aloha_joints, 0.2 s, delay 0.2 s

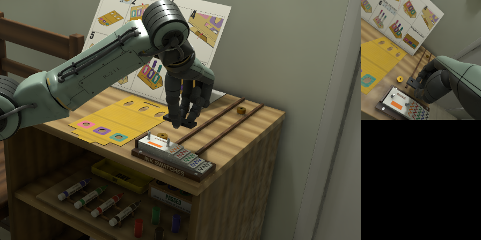R joints 36 19 108 29 -99 -40, 569 -226 87, 1 0 -100, 97 25 1, 19, tips 20 37 148, 31 75 150, 8 75 150, -13 51 68. Torso joints 584. Camera -122 -898 537, 65 63 -43, 73 -68 9
[0.636, 0.325, 1.877, 0.499, -1.731, -0.691, 0.16, 0.020, 0.037, 0.148, 0.031, 0.075, 0.150, 0.008, 0.075, 0.150, -0.013, 0.051, 0.068, 0.584]

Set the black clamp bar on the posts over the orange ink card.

[0.690, 0.227, 1.995, 0.534, -1.785, -0.715, 0.04, 0.021, 0.051, 0.145, 0.030, 0.067, 0.148, 0.007, 0.067, 0.147, -0.013, 0.052, 0.068, 0.584]
